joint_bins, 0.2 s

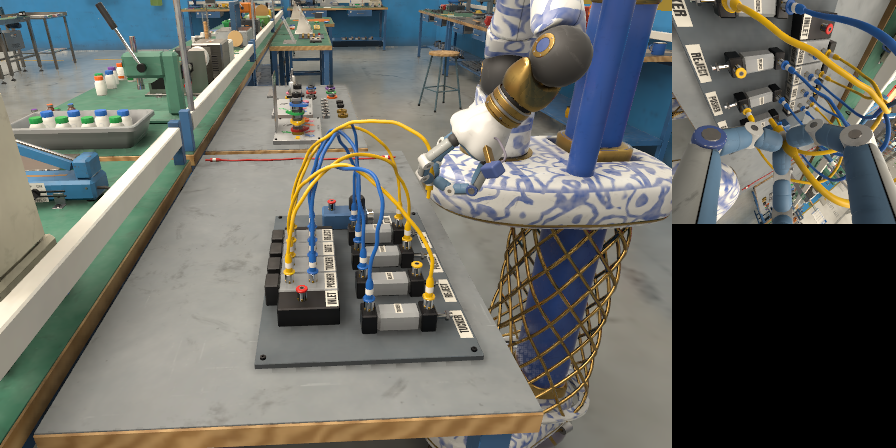R joints -71 24 7 110 -43 67 133, 294 336 1023, 53 -32 -78, 68 -40 62, 7, tips 0 -11 129, 11 5 133, -11 4 132. Torso joints 568. Base. Camera 479 1047 1309, -5 -89 -45, -100 5 -1

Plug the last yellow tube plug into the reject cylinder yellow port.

127 144 124 135 118 109 144 0 128 128 128 128 128 128 128 128 128 128 128 128 128
